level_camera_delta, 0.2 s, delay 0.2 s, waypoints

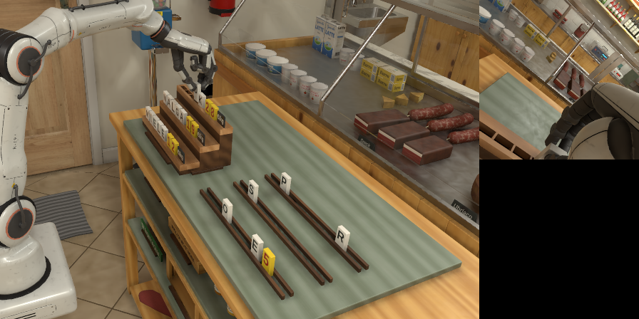R -92 586 1439, 20 98 0, 89 -18 42, 7, tips 21 51 176, 34 79 178, 9 80 177, -15 61 79, -32 60 72. Base. Camera 784, 3 51 86, 100 -6 0

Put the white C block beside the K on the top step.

R500506502502500501493t504519493i498490496m499494497r500500500l501500501 B500500500
